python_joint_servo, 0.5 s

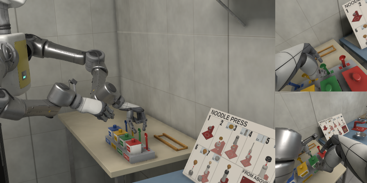R joints 14 77 -54 140 -8 -52 141, 504 -243 202, 36 62 -69, 86 -50 0, 24, tips 14 23 134, 16 79 135, 7 47 80, -11 43 71. L joints 79 7 -99 82 37 -81 133, 652 -162 104, 15 -13 -98, -92 -38 -10, 16, tips 15 -28 134, 17 -74 136, 6 -47 80, -11 -44 71. Torso joints 793. Base. Camera 543 -1687 612, 7 98 -21, 99 -8 -6
right.servo_j([0.245, 1.344, -0.944, 2.447, -0.140, -0.909, 2.466])
right.gripper.move(0.024)
right.move_thumb(0.014, 0.023, 0.134)
right.move_index(0.016, 0.079, 0.135)
right.move_middle(0.007, 0.047, 0.080)
right.move_ring(-0.011, 0.043, 0.071)
left.servo_j([1.387, 0.116, -1.723, 1.427, 0.644, -1.422, 2.316])
left.gripper.move(0.016)
left.move_thumb(0.015, -0.028, 0.134)
left.move_index(0.017, -0.074, 0.136)
left.move_middle(0.006, -0.047, 0.080)
left.move_ring(-0.011, -0.044, 0.071)
torso.move(0.793)
base.move(0.000, 0.000, 0.000)

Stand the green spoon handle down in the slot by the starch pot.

right.servo_j([0.243, 1.342, -0.945, 2.445, -0.142, -0.908, 2.466])
right.move_index(0.016, 0.078, 0.135)
left.servo_j([1.449, 0.163, -1.672, 1.520, 0.697, -1.480, 2.303])
left.move_index(0.016, -0.073, 0.136)
torso.move(0.794)
